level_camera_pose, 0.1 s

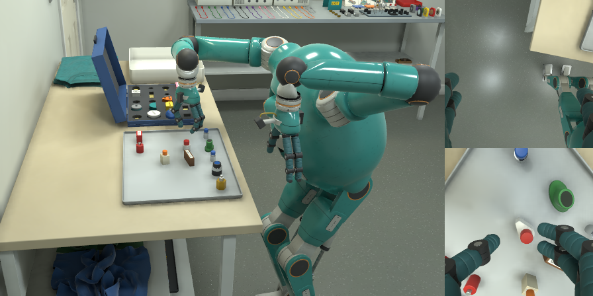R -91 741 1567, 1 100 1, 82 0 -58, 42, tips 0 -30 145, 12 29 147, -12 29 147. L 172 615 1111, -1 100 0, -30 0 95, 126, tips 0 75 145, 12 -74 147, -12 -74 147. Base. Camera 827, 2 46 89, 100 -4 0
R477685642501600501582500442042t500500500i500500500m500500500 L543654528499600500470500595126t500500500i500500500m500500500 B500500500

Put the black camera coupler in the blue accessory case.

R485685628501600500588499452042m500501500
